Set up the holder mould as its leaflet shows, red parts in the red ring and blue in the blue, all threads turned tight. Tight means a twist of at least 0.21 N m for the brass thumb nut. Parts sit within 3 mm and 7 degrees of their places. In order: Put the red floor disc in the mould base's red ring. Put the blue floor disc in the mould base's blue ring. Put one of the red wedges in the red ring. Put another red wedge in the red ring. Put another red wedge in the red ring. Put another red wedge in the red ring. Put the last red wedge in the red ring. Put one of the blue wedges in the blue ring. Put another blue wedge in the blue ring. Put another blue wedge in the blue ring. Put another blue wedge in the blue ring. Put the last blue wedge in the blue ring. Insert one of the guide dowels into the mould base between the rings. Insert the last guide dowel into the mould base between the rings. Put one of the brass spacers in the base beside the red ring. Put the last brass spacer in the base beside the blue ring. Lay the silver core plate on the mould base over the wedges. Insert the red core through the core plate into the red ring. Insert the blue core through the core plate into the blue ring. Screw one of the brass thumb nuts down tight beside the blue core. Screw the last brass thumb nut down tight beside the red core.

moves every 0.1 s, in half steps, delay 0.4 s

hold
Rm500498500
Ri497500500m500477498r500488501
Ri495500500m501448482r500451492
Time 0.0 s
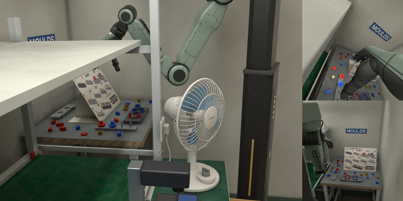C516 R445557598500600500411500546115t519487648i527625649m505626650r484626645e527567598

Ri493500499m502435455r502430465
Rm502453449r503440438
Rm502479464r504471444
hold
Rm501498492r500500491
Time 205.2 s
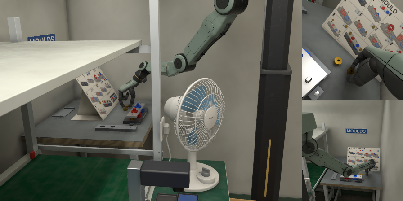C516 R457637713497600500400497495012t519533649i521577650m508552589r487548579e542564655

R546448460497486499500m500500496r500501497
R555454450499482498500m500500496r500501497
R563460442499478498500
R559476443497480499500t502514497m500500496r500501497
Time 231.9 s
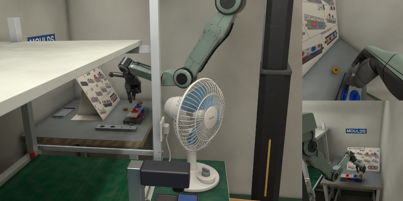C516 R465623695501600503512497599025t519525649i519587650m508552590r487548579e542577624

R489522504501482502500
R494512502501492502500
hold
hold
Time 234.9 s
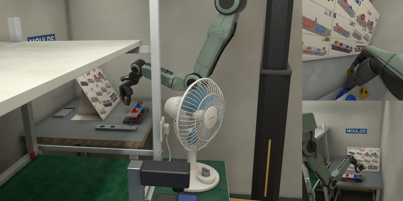C516 R459623686498600503437496578011t519534649i520577650m508552579r487549570e556585619

R514484441498444501500
R516486440497444499500
R516490440497444499500
R514494441497444499500
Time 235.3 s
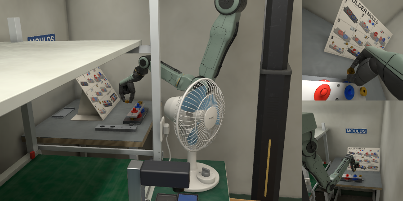C516 R462617673497600502411497545012t519534649i520578650m508553576r486551568e562587617

R514498441497444499500
R514502439497442499500
R514508441497444499500
R512514448497452499500
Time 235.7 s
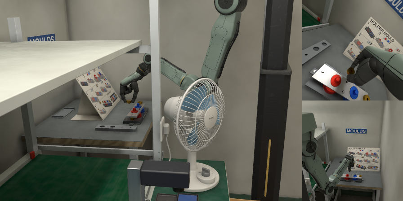C516 R466614660497600501400497504012t519534649i520578650m508554576r486552568e564587617

R511520456497460499500
R507522470497472499500
R505522484497484499500
R502514493
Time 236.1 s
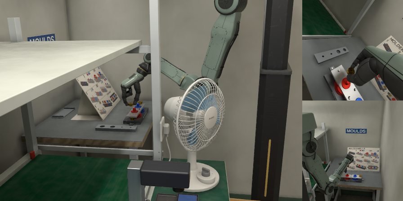C516 R469615646497600499407497462012t519534649i520578650m508554576r486552568e564587617

R501504497500498500500
hold
hold
hold
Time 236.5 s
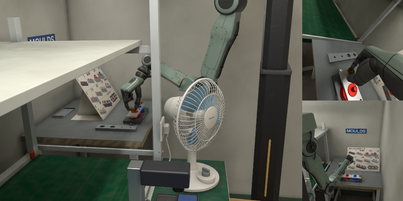C516 R471620641498600498416497446012t519534649i520578650m508554576r486552568e563587617

R497504503497500499500
R495508504
R496510501
R500512500
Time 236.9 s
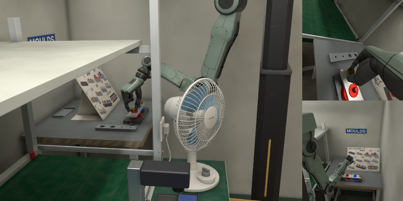C516 R471620640498600498416497446012t519534649i520578650m508554576r486552568e563587617

R502510499
R502508499
R500506500
R500506500
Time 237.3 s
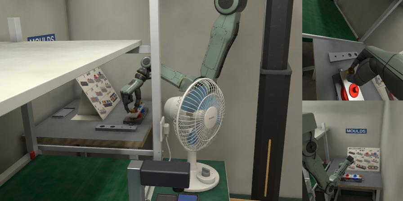C516 R470622641499600497416497446012t519534649i520578650m508554576r486552568e563587617

hold
hold
hold
hold
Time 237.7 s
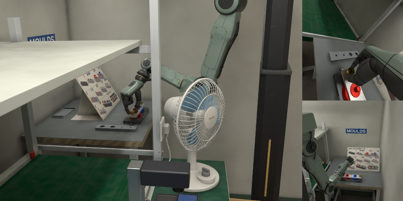C516 R470624641498600497416497446012t519534649i520577650m508554576r486552568e563587617

hold
R500500500500516500500t503525492i504476492m500500501
R500500500500534500500t505537485i507464484
R500500500500548500500t506539484i507463483
R500500500500558500500i507463483
R500500500502562499500t508539484m500501500
R499500498503562501500t507530489i504472489
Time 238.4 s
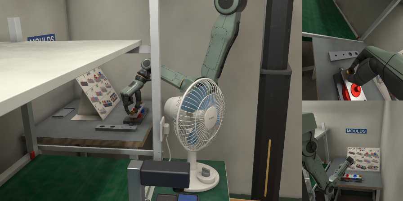C516 R470624641498600497412497453012t519535648i521577650m508553576r486552568e566588614

R499500498501554502500t503510497i501490497m500500499
R500500500500540500500t501500500i500501500m500499500
R500500500500522500500t501500500
Rt501500500i500501500
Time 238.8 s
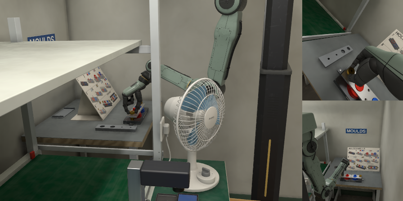C516 R470624641498600498400498495010t516536648i522575649m508554576r486552568e575590607

Rt502500500i500501500
R502500499502500499500t502498500i500503500
R508498498503500501500t502495500i499506500m500499504r500499503
R515494499503498501500t502495500m500500507r500498507
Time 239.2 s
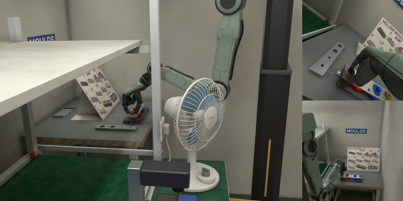C516 R470624641497600498402497520013t516533648i521578650m509553576r486552568e578590605

R521496512503496501500t502497500m500498509r501497508
R525498524502492499500i499501500m499500507r501498507
R532500521499490498500m499500506r500499505
R536502507499490498500i500496499m500500503r500500503
